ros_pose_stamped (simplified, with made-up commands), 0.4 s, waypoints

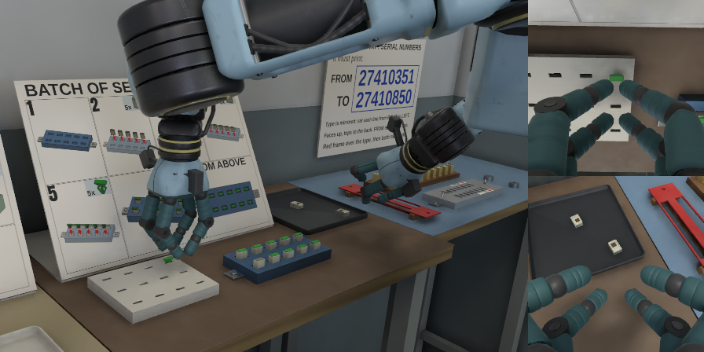R 324 -285 88, 61 -46 -64, -60 -80 0, 37, tips 19 -26 111, 19 27 111, -19 17 131, -19 -17 131. L 490 92 52, -1 0 -100, -28 -96 0, 4, tips 18 10 131, 19 -10 131, -19 -10 130, -19 11 131. Base. Camera 2 727 394, 46 -84 -27, -86 -50 8
right_pose: {position: {x: 0.3242, y: -0.2853, z: 0.0879}, orientation: {x: 0.861, y: -0.286, z: 0.401, w: 0.132}}
right_gripper: {position: 0.0369}
right_thumb: {thumb_x: 0.0186, thumb_y: -0.0265, thumb_z: 0.1108}
right_index: {index_x: 0.0186, index_y: 0.0266, index_z: 0.1109}
right_middle: {middle_x: -0.0186, middle_y: 0.0165, middle_z: 0.1308}
right_ring: {ring_x: -0.0186, ring_y: -0.0167, ring_z: 0.1311}
left_pose: {position: {x: 0.4902, y: 0.0915, z: 0.0519}, orientation: {x: -0.990, y: 0.142, z: 0.003, w: 0.001}}
left_gripper: {position: 0.0044}
left_thumb: {thumb_x: 0.0184, thumb_y: 0.0104, thumb_z: 0.1308}
left_index: {index_x: 0.0186, index_y: -0.0101, index_z: 0.1310}
left_middle: {middle_x: -0.0186, middle_y: -0.0099, middle_z: 0.1304}
left_ring: {ring_x: -0.0186, ring_y: 0.0108, ring_z: 0.1306}
base: {forward: 0.0000, left: 0.0000, turn_left: 0.000}

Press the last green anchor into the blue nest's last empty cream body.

right_pose: {position: {x: 0.3243, y: -0.2852, z: 0.0879}, orientation: {x: 0.861, y: -0.286, z: 0.401, w: 0.131}}
right_gripper: {position: 0.0365}
right_thumb: {thumb_x: 0.0186, thumb_y: -0.0262, thumb_z: 0.1106}
right_index: {index_x: 0.0186, index_y: 0.0261, index_z: 0.1102}
right_middle: {middle_x: -0.0186, middle_y: 0.0165, middle_z: 0.1305}
right_ring: {ring_x: -0.0186, ring_y: -0.0166, ring_z: 0.1312}
left_pose: {position: {x: 0.4897, y: 0.0916, z: 0.0380}, orientation: {x: -0.990, y: 0.143, z: 0.000, w: 0.002}}
left_gripper: {position: 0.0046}
left_thumb: {thumb_x: 0.0184, thumb_y: 0.0102, thumb_z: 0.1307}
left_index: {index_x: 0.0186, index_y: -0.0105, index_z: 0.1311}
left_middle: {middle_x: -0.0186, middle_y: -0.0100, middle_z: 0.1304}
left_ring: {ring_x: -0.0186, ring_y: 0.0109, ring_z: 0.1306}
